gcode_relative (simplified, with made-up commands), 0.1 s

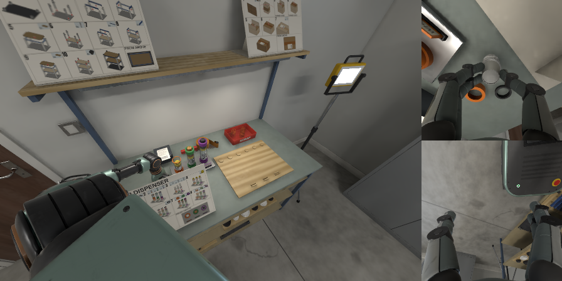R 74 -277 641, 14 -4 -99, 5 100 -4, 126, tips 0 -75 146, 12 74 147, -12 74 147. L 308 537 916, 0 0 -100, -97 -26 0, 25, tips 0 21 145, 12 -20 146, -12 -21 147. Base. Head 35 43. Camera 118 49 1699, 60 42 -69, 57 -82 0

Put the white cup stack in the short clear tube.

T2 G91 G1 X0.8 Y-0.1 Z9.1 A0.0 B0.0 C0.0 S9.7
